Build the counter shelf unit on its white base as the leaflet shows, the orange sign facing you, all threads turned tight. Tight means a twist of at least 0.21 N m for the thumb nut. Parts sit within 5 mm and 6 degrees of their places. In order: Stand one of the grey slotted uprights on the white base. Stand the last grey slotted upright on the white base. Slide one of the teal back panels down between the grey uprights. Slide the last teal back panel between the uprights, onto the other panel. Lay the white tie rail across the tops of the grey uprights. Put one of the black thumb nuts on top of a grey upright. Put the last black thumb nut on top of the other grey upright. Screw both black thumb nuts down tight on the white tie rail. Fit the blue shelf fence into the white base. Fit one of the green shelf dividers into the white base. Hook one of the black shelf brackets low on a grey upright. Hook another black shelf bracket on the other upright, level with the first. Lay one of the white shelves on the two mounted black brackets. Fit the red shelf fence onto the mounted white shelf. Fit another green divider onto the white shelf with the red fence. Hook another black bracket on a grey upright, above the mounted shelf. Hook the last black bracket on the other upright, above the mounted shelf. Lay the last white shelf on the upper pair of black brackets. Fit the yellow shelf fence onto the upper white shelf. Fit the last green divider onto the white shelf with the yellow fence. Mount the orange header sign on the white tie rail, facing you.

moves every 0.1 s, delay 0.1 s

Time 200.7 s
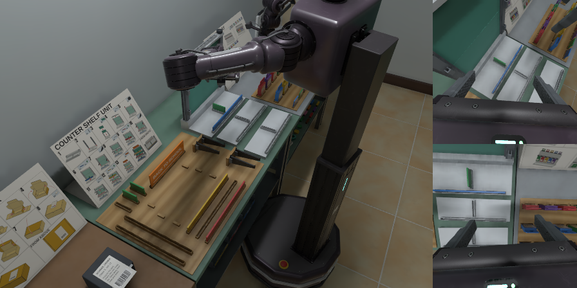C544 R545720618482597513539495592110e616620639 L504713567504576565600499495110e476632455

R501499499
hold
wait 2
R500499499 L501500500
hold
hold
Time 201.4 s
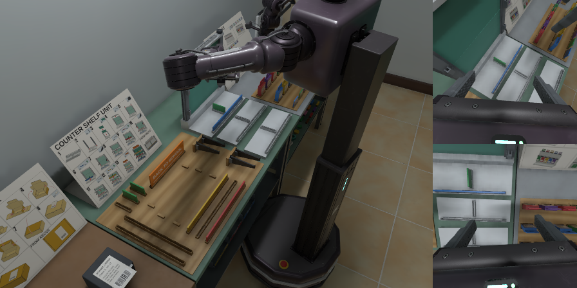C544 R544720618482597513538495592110e616620639 L504713567504576565600499495110e476632455

hold
B500502501
B499510506
B497523514
B495535521
L496499493501500500500 B494544527
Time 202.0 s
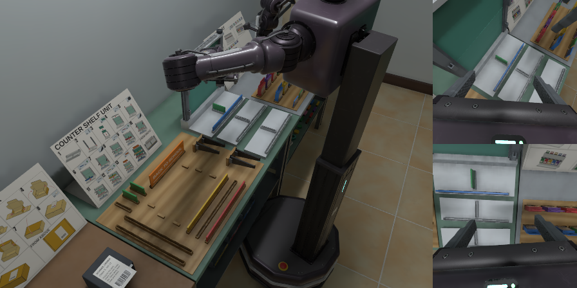C544 R541721614481597512537496593110e611620636 L501713563502576565600500497110e475632449

B494551531
B493555533
B492555533
B493551531
L504499501 B494546528
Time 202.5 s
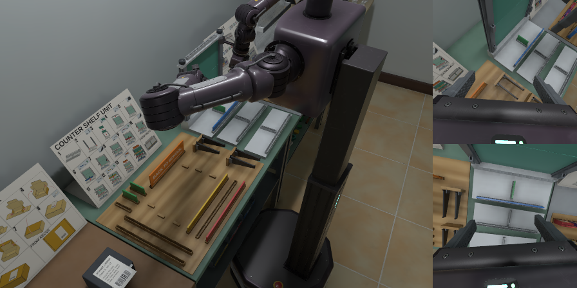C544 R510720578480597510524495597110e576620608 L478713521494576565599500510110e467632404

B495538523
B496527517
B498515510
hold
hold
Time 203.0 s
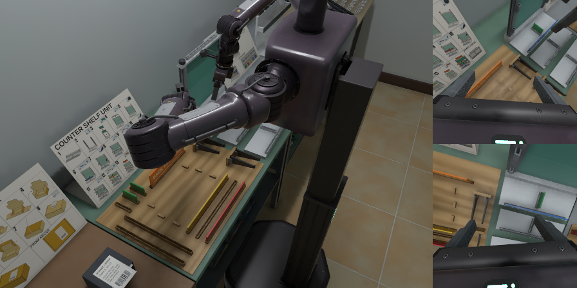C544 R497720558480597509518494598110e564620596 L469713500489575565599499517110e466632387

hold
hold
hold
hold
hold
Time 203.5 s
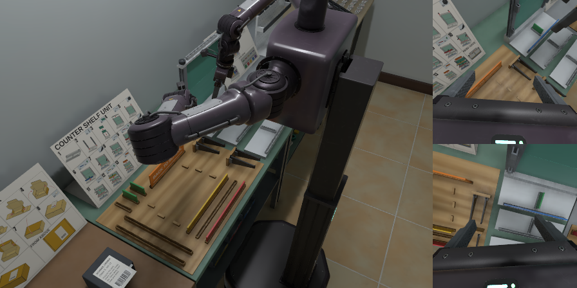C544 R498720560479597509518495598110e563620596 L469713502489576564599500517110e466632386

hold
hold
R504504497
R508508492
R513516485500500502500
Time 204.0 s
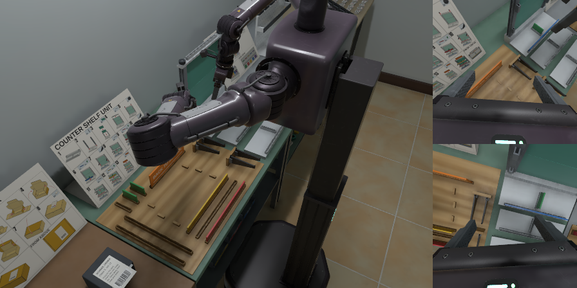C544 R498721559479597509518495598110e563620596 L469713501489576564599500517110e466632386

R517524478499500505500
R523532472498502508500e507530505
R526537469498505510460e510540504
R527538467499509511460e511549501
R527537467500512511460e513553497
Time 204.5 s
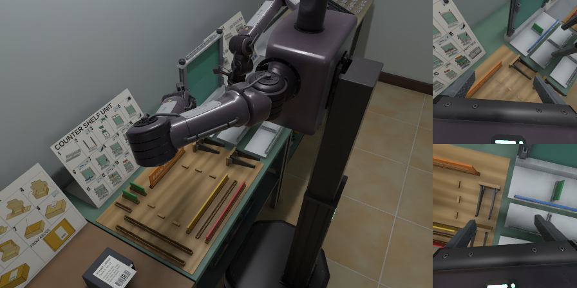C544 R510738545468594508524500597110e566639597 L469713501489576564599500517110e466632386

R527534469501513508500e504547493
R526531471501512505460e491537488
R525530470501510503460
R525529470502509502460
R524527471501506501460
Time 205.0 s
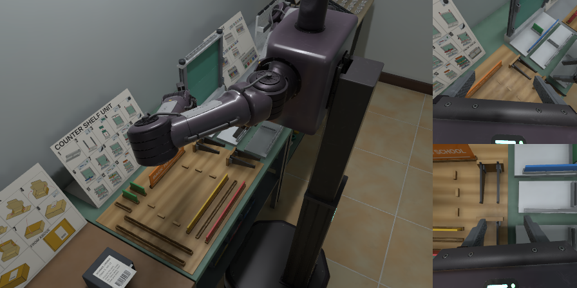C544 R524756528461590518544501590070e562661590 L469713501489576564599500517110e466632386

R521523474501504500460
R515516482501502500469
R510510489
R505504496
hold
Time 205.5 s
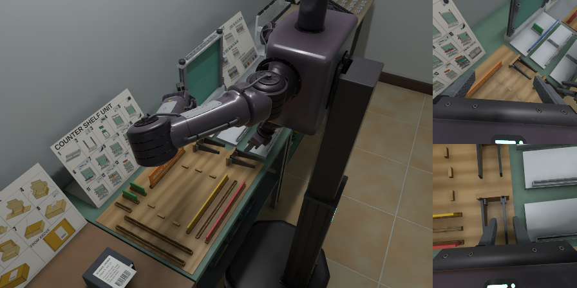C544 R532766518462590522549500587024e555670582 L469713501489576564599500517110e466632386

R501500500
R501500500
hold
hold
R499504501
R497510503499500501500
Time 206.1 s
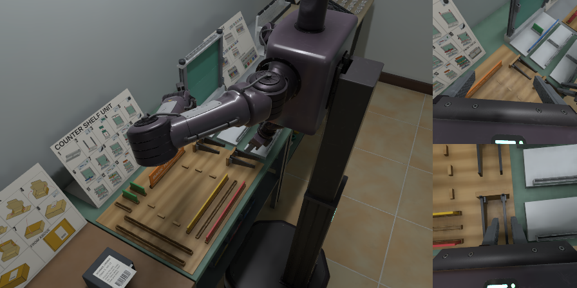C544 R532767518462590522549500587022e555670582 L469713501489576564599500517110e466632386

R495515504
R493518504
R493518504
R495515504
R497510503
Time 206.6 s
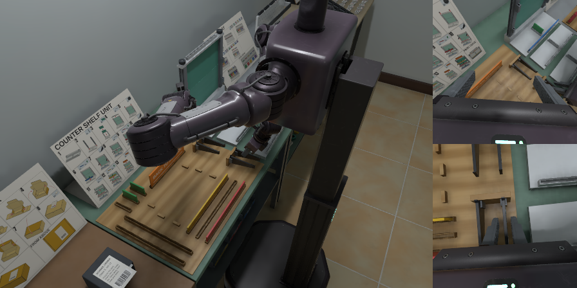C544 R528776520461590521549501587022e550671578 L469713501489576564599500517110e466632386

R498507502
hold
hold
R501499500500500500478
hold
hold
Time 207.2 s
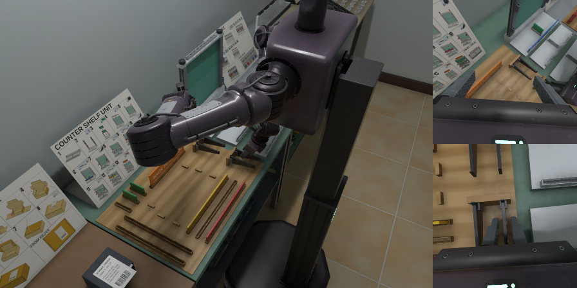C544 R527777521461590521549501587022e550671578 L469713501489576564599500517110e466632386

hold
hold
hold
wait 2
R501495500
R501488500
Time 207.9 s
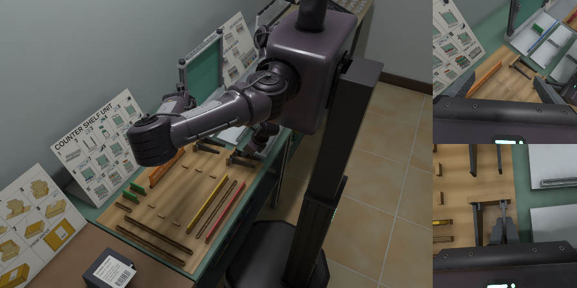C544 R527777521461590521549501587006e550671578 L469713501489576564599500517110e466632386

R501480500
R501474500
R499471503
R496471507499500501500
R490477513498500503500
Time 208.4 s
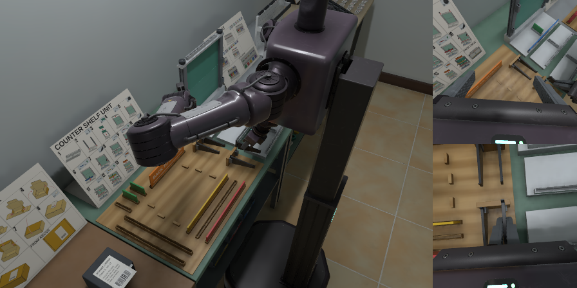C544 R527765521461590521549501587006e556668584 L469713501489576565599500517110e466632386

R483484520496500504500
R474489529494500505500e507465518
R467492536492500505500e526472519
R462492540492500505500e543486516
R459491543493501504500e539493511
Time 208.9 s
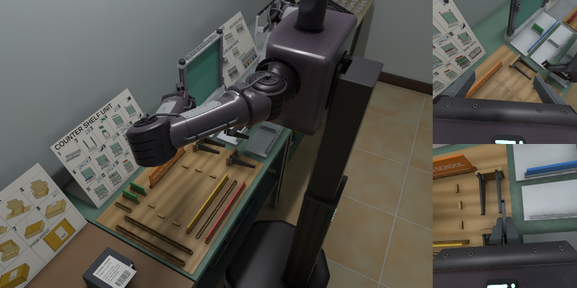C544 R510757538453588510549516586006e569652595 L469713501489576565599500517110e466632386

R458491544495501502500e517491506
R456491542496501500500e498489503
R455492540e487491500
R457493538499500499500e482493498
R464494532500500499500
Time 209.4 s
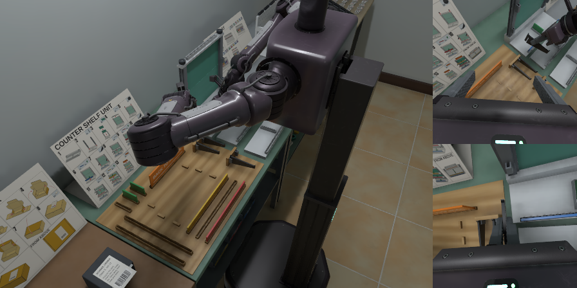C544 R488754559453588505549522584006e571649597 L469713501489576564599500517110e466632386

R472495526500501499500
R483497518
R490497510
R496499504
hold
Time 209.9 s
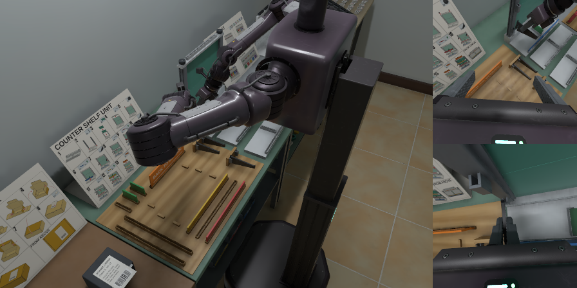C544 R476752570454589505550521584006e565647595 L469713501489576564599500517110e466632386

R500499499
hold
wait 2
R499502500
R497504501501499501500
R496505502
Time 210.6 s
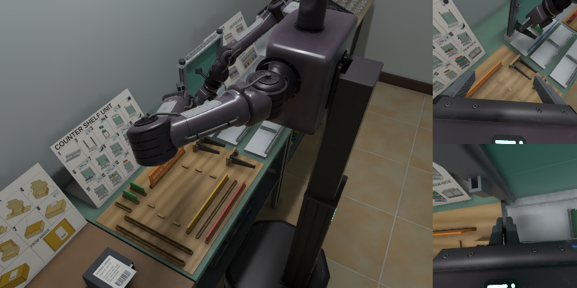C544 R475753570453588505550521584006e563648595 L469713501489576564599500517110e466632386

R497504503
R498503502
R498502502
R500502502503500498500
R501501503506500497500
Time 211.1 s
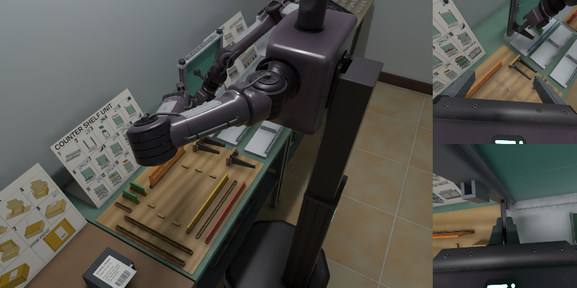C544 R473756571454589506550520584006e562649594 L469713501489576564599500517110e466632386

R501502501508501495500e482499494
R501502501510501494500
R501502500509500495500
R501501500507500496500
hold
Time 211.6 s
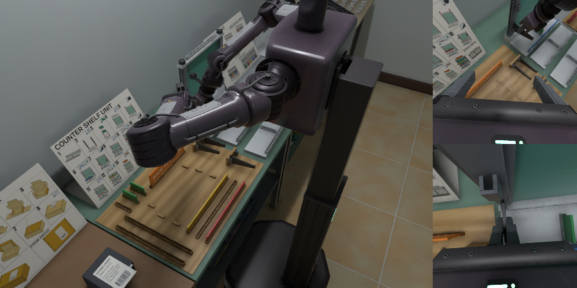C544 R473757571462590519551503586006e554650591 L469713501489576564599500517110e466632386

R501500501
hold
hold
R501501501
R501503501
R501506500
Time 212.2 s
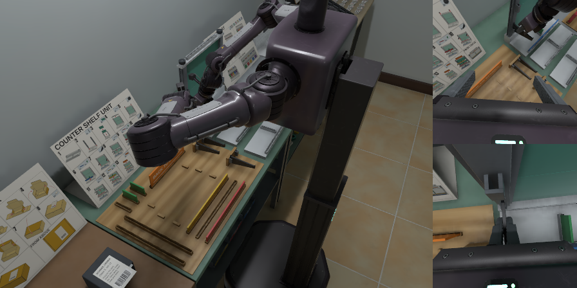C544 R473757571463591521551501586006e552650590 L469713501489576565599500517110e466632386

R501508500
R501507500
R501504500
hold
R501500500
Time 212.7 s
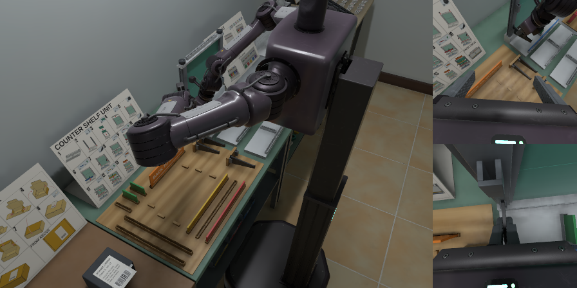C544 R473761571463590521551501586006e551652589 L469713501489576564599500517110e466632386

hold
hold
R501500500501500500516
hold
R501499500
hold
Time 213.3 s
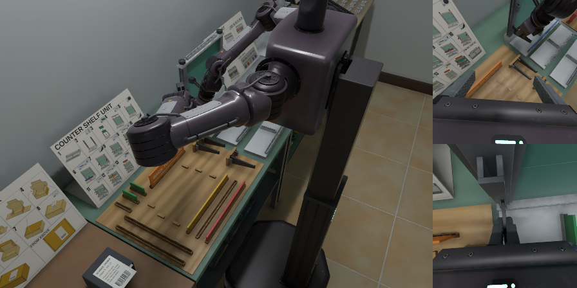C544 R473761571463590522551500586009e551652589 L469713501489576564599500517110e466632386

hold
hold
R502499499
R503495498
R505489497
R508483496e504490505
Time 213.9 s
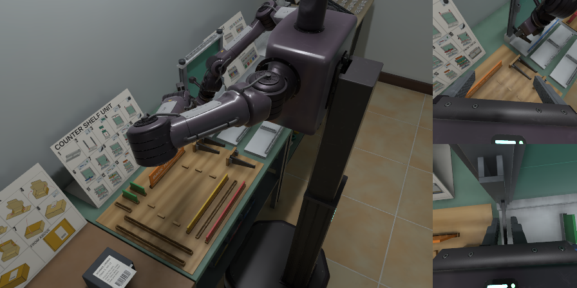C544 R474760570463590522551500586022e552651590 L469713501489576564599500517110e466632386

R510478494e505487506
R513477492
R514478488
R520483481501500501500
R526488472502500502500e504498502
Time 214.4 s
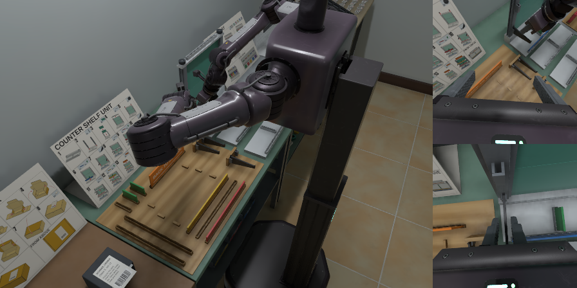C544 R480748566463590522551500586022e557646593 L469713501489576564599500517110e466632386

R532496463503500502500
R535502457504499503500
R537507453504499504500e499528491
R536510453504499504500e506541489
R533513456504499504500e509542487
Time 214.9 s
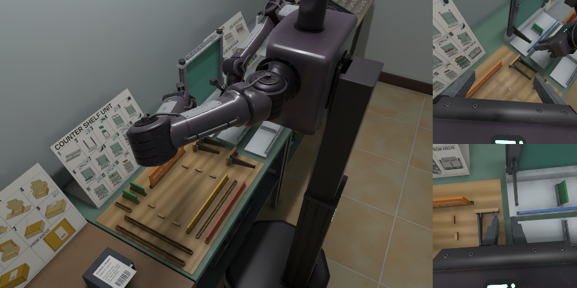C544 R498748544457586527550498587022e558658590 L469713501489576564599500517110e466632386

R531515459503499505500e502530486
R531517459502500505500e484519483
R532519458501500504500
R532520458500499503500
R532522461499499503500
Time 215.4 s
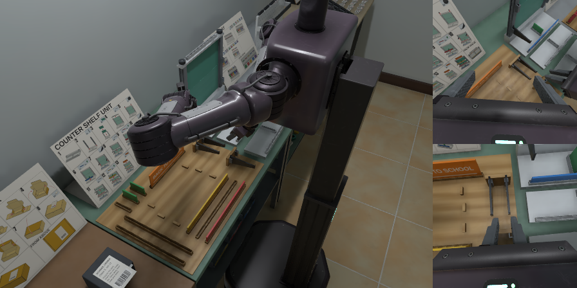C544 R514757523451582530549498587022e554669582 L469713501489576564599500517110e466632386

R528519467499500502500
R523515474
R517510483
R510506491
R505503496
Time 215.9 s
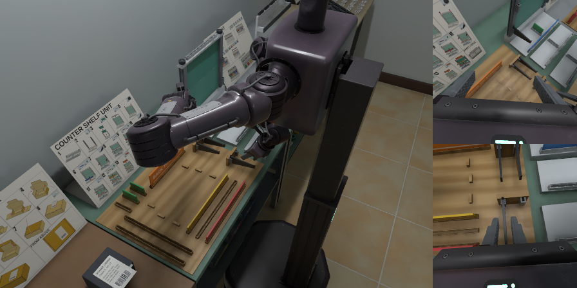C544 R527766507448581529549500587022e546679568 L469713501489576565599500517110e466632386

hold
hold
hold
hold
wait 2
R501500501
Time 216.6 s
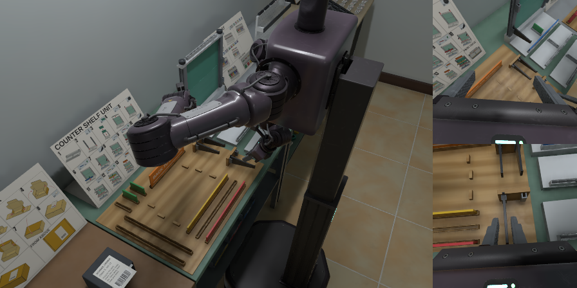C544 R528767506449581529549500587022e545680567 L469713501489576564599500517110e466632386

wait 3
R498504502
R495508504
R492513506499500501500
R491516506
R491515506
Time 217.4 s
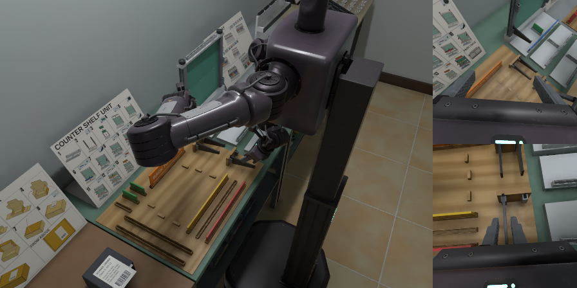C544 R526770507448581529549500587022e543679566 L469713501489576564599500517110e466632386

R492513506
R495510504
R497506502e503500502
Re504500504
hold
